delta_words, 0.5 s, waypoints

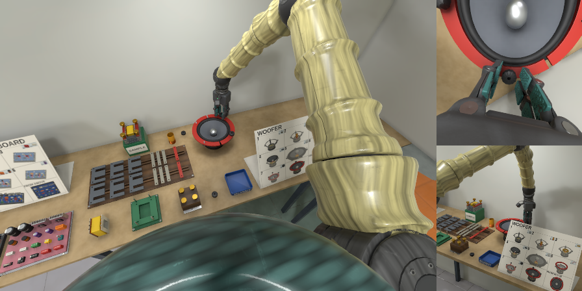R 18 712 787, 0 100 0, -82 0 57, 37. Base. Head -19 52. Camera 845, 0 79 62, 100 0 0

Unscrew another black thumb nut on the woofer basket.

R down 1 cw 61 B500500500
